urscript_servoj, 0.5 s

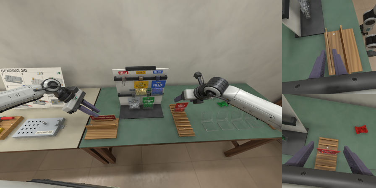R joints 63 48 -70 102 -128 70 44, 586 -217 903, 51 9 -86, 16 -99 0, 93. L joints 65 73 -82 93 -67 62 -72, 448 322 863, 8 -51 -86, -99 -16 0, 22. Torso joints 386. Base. Head 7 45. Camera 151 9 1358, 71 8 -70, 12 -99 0
servoj([1.0989, 0.8393, -1.2220, 1.7843, -2.2410, 1.2191, 0.7749]) # right
rq_move(70) # right
servoj([1.1405, 1.2806, -1.4353, 1.6177, -1.1723, 1.0796, -1.2649]) # left
rq_move(212) # left
set_torso([0.386])
set_base([0.000, 0.000, 0.0000])
set_head([0.1169, 0.7785])

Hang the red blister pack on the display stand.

servoj([1.0722, 0.8345, -1.2311, 1.7686, -2.2677, 1.1903, 0.7790]) # right
set_base([0.000, 0.000, 0.0003])
